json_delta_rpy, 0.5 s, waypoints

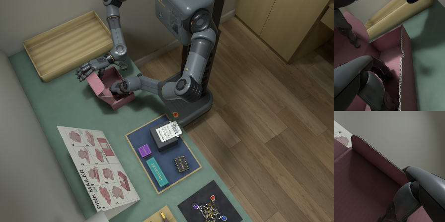R 597 -60 933, 73 1 -69, 69 0 73, 96, tips 17 -13 122, 29 110 122, 6 107 125, -18 108 121. L 487 35 799, 1 0 -100, -50 87 0, 54, tips 17 -12 123, 27 -82 125, 6 -82 125, -13 -40 67. Base. Camera 685 800 2063, -25 -37 -90, -82 57 -1

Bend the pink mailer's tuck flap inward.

{"right": {"position": {"x": 14.6, "y": -2.3, "z": -11.5}, "thumb": {"thumb_x": 0.1, "thumb_y": 0.3, "thumb_z": 0.4}, "index": {"index_x": 0.0, "index_y": -3.6, "index_z": 1.0}, "middle": {"middle_x": 0.0, "middle_y": -0.6, "middle_z": -0.1}, "ring": {"ring_x": 0.4, "ring_y": -0.3, "ring_z": 0.1}}, "left": {"position": {"x": 0.7, "y": -0.1, "z": -2.1}, "rotation": {"roll": -0.1, "pitch": 0.1, "yaw": 0.1}, "grip": 0.54, "thumb": {"thumb_x": 0.0, "thumb_y": -2.0, "thumb_z": 1.0}, "index": {"index_x": -0.1, "index_y": 0.0, "index_z": 0.0}, "middle": {"middle_x": 0.0, "middle_y": -0.6, "middle_z": 0.0}, "ring": {"ring_x": -0.1, "ring_y": 0.1, "ring_z": 0.0}}, "base": {"forward": 0.1, "left": 0.0, "turn_left": 0.0}}
